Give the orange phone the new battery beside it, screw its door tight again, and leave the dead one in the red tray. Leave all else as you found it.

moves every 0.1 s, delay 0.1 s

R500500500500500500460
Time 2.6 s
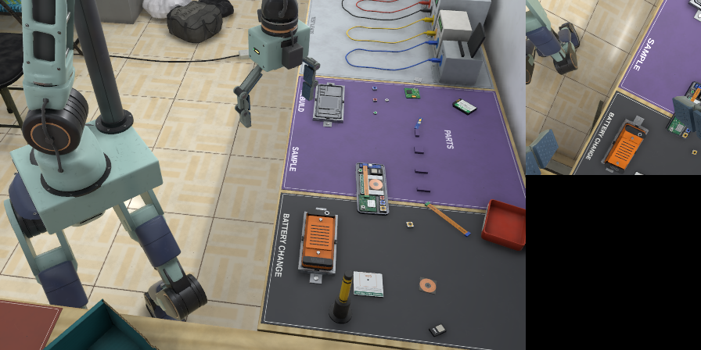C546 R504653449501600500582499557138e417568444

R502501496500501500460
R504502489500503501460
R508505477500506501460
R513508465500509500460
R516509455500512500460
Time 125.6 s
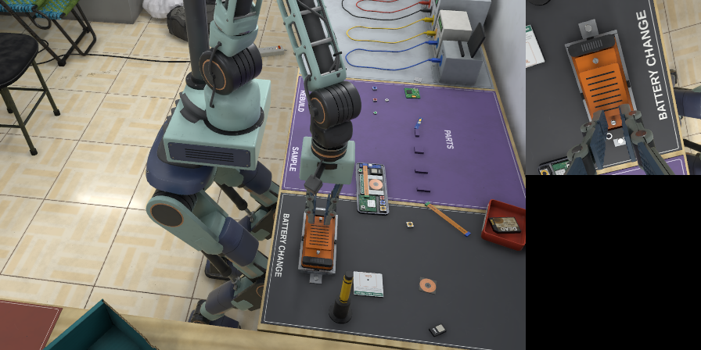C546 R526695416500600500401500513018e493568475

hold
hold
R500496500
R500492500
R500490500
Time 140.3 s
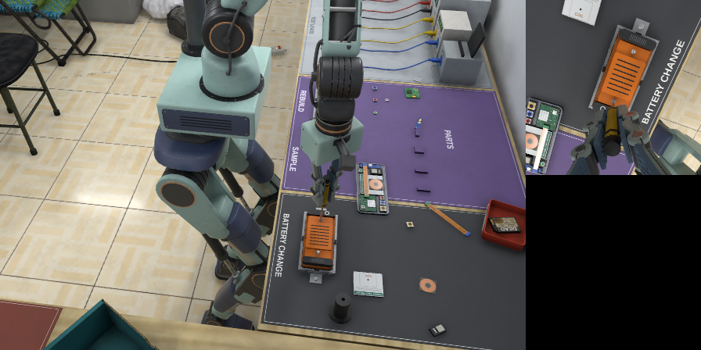C546 R528683419500600500407500464013e526555484

R500500500500514500500
hold
hold
hold
R499498500500496500500
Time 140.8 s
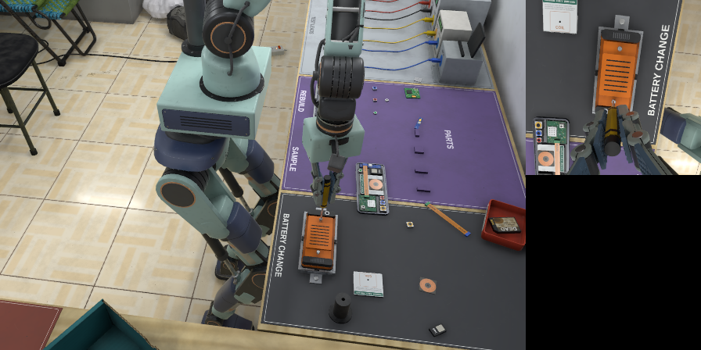C546 R528683419500600500403500476013e528556485

R499496500500490500500
R500496500500476500500
R500498500500462500500
R500500500500454500500
R500500500500450499500
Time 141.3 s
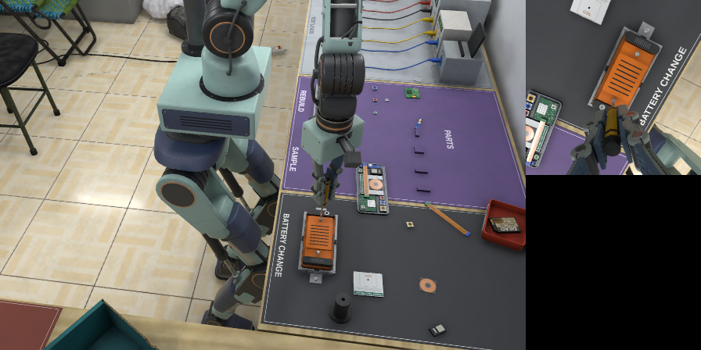C546 R528682419500600500422500437013e523553484

R500500500500448499500
R499500500501449500500
R500500500500448500500
R500500500500448500500
R500499500500448500500
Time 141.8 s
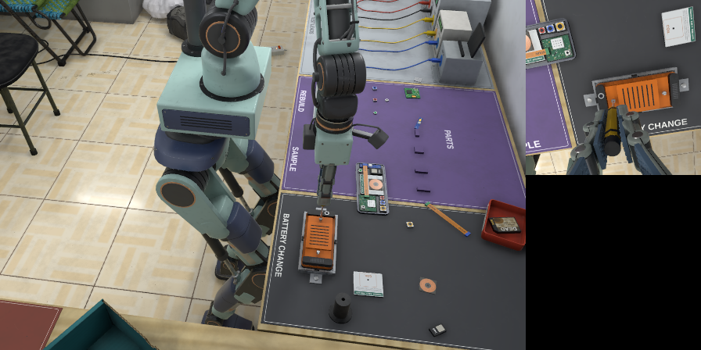C546 R527682419500600500516500401013e512548477

R500499499501448500500
R500500499501449500500
R500500500501448499500
R500500500500448499500
R500500500500448500500
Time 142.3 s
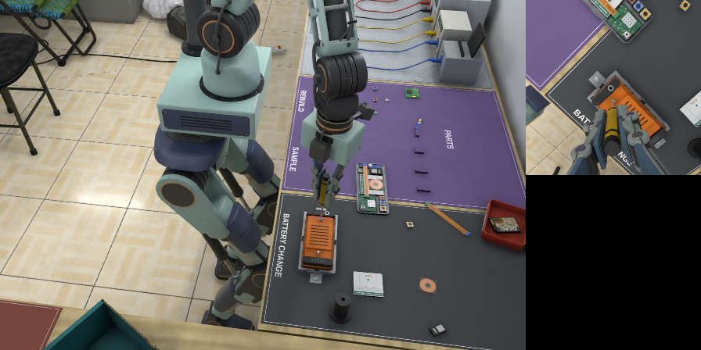C546 R528682419500600500591500459013e506547474

R500500500500449500500
R500500499501451500500
R500500500501462500500
R500500500500474500500
R500499500500487500500
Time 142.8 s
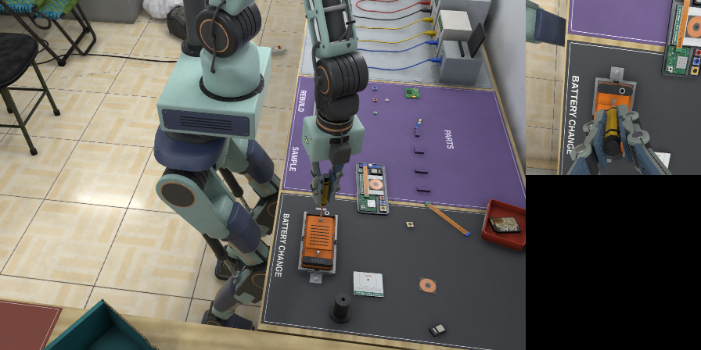C546 R528682419500600500594500534013e503546471

hold
R500500500500500500500
hold
hold
R500502500
R500504500
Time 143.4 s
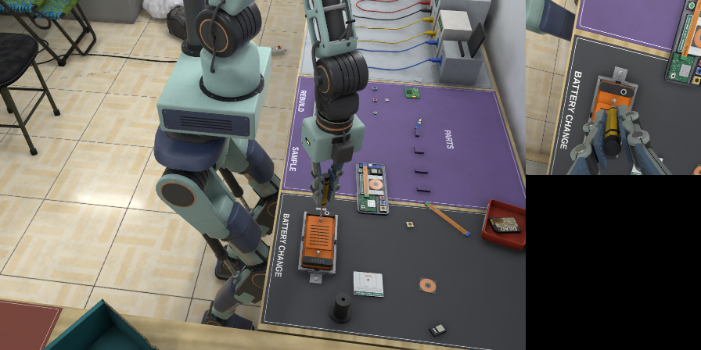C546 R528682419500600500593500537013e503546471

R500504500
R500503500
hold
hold
R500501500500508500500
R500501500500518500500
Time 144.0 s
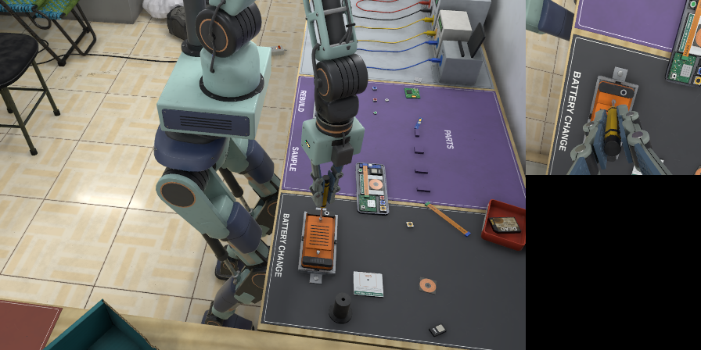C546 R528683419500600500593500536013e504547471

R500501500500531500500
R500501500499543500500
R500501500499550500500
R500501501500551500500
R500501501500551500500
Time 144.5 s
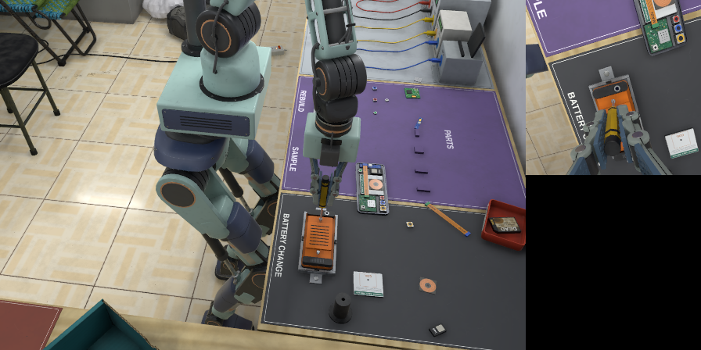C546 R527684419500600500597500476013e506547472

R500501501500551501500
R500501501500551501500
R500501500500552500500
R500501501500551500500
R501501501500551501500
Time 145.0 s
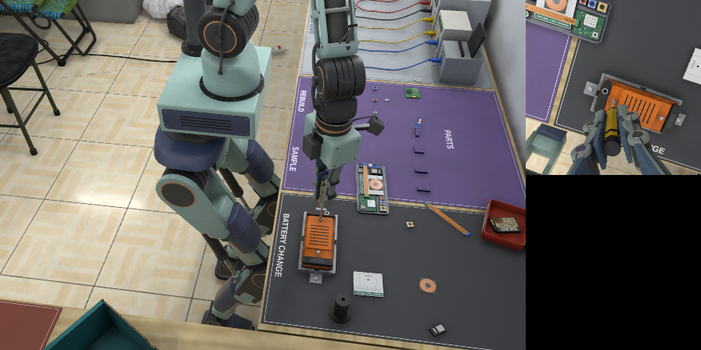C546 R527684419500600500537500407013e511548475

R501501501499551501500
R501501500499551500500e520507511
R500501500500551500500
R500500500500551501500
R500500500500550501500
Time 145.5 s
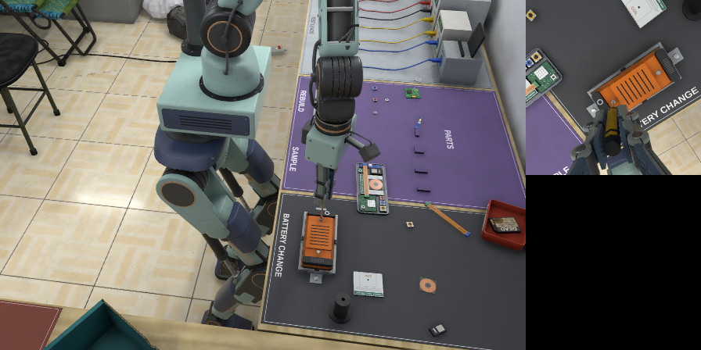C546 R528684419501600501438501421013e522553482

R501500500499548501500
R501500500500538500500
R500500500500524500500
R500500500500512500500
hold
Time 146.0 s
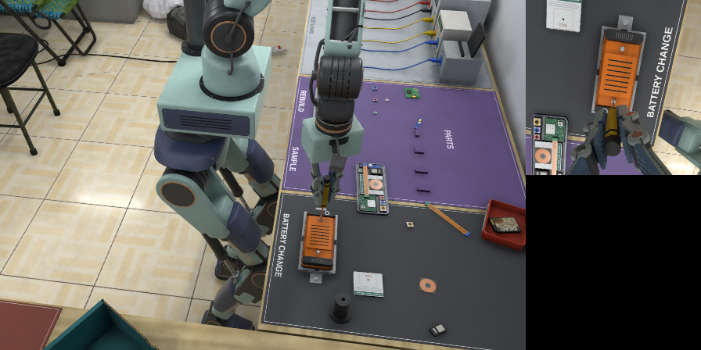C546 R528684419500600500403501475013e529556486

hold
R500498500500495500500
R500496500500488500500
R500497500500473500500
R499499500500458500500
